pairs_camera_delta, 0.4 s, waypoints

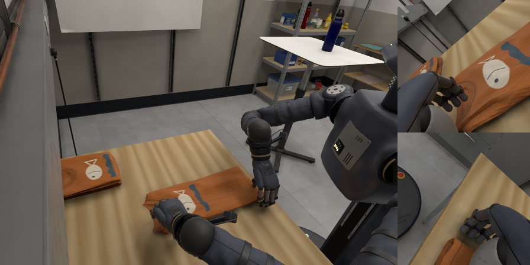R 208 204 834, -18 73 66, 43 66 -61, 52, tips 15 13 124, 21 81 125, 4 80 125, -12 79 122, -27 81 110. L -77 257 696, -23 66 71, 41 73 -54, 53, tips 15 -13 124, 21 -81 125, 4 -80 125, -13 -79 122, -28 -80 110. Base. Camera 637, 11 -83 -55

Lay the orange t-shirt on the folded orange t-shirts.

R: position x=+8 y=+9 z=-14 rotation rx=-8.1 ry=+1.7 rz=-4.1 grip=-2 thumb thumb_x=+0 thumb_y=+1 thumb_z=+0 index index_x=+0 index_y=-1 index_z=+0 middle middle_x=+0 middle_y=+0 middle_z=+0 ring ring_x=+0 ring_y=+0 ring_z=+0 little little_x=+0 little_y=+0 little_z=+0 | L: position x=+9 y=+11 z=-15 rotation rx=-9.4 ry=+2.3 rz=-5.2 grip=-3 thumb thumb_x=+0 thumb_y=-2 thumb_z=+1 index index_x=+0 index_y=+1 index_z=+0 middle middle_x=+0 middle_y=+0 middle_z=+0 ring ring_x=+0 ring_y=-1 ring_z=+0 little little_x=+1 little_y=-3 little_z=-1 | base forward=+0 left=+0 turn_left=+0.0
